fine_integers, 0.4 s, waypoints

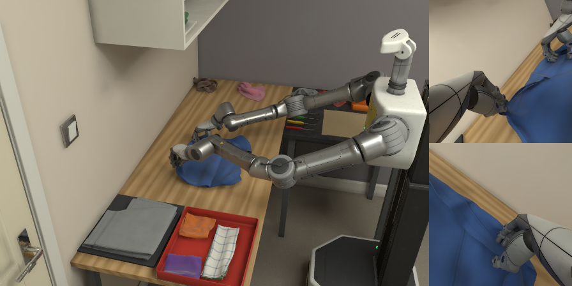R 879 -146 21, 4 0 -100, 100 -5 4, 30, tips 15 28 134, 25 73 136, 7 74 135, -11 74 132. L 910 140 91, 28 -18 -94, -79 51 -34, 0, tips 18 -46 135, 27 -56 136, 8 -54 135, -11 -51 132. Base. Camera 378 1663 1195, 20 -83 -53, -97 -24 0
87870,-14607,2069,22576,21406,463,2956,1480,2771,13415,2494,7326,13574,652,7369,13522,-1100,7371,13151,90956,14041,9121,-14164,25832,-4485,0,1772,-4615,13507,2667,-5572,13622,825,-5430,13502,-1140,-5107,13150,0,0,0

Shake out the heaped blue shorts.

88294,-14623,1996,22606,21422,428,1627,1597,3274,13413,2498,6375,13532,652,6596,13522,-1094,6517,13151,90956,14055,9123,-14145,25847,-4490,0,2447,-9175,10831,1765,-2870,12200,570,-4145,12802,-1137,-5088,13084,-1,-19,-1
